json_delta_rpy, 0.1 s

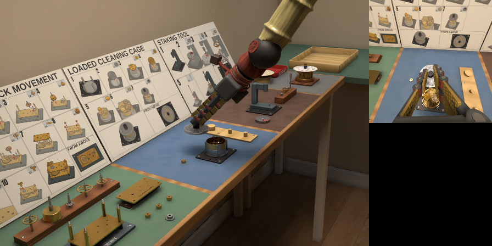R 751 141 107, 69 -8 -72, -12 -99 0, 17. Base. Camera 367 1272 562, 33 -87 -37, -94 -33 -5

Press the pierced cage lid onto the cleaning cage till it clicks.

{"arm": {"position": {"x": -4.5, "y": 0.5, "z": -4.1}, "rotation": {"roll": 0.2, "pitch": -0.1, "yaw": 0.7}, "grip": 0.07}}
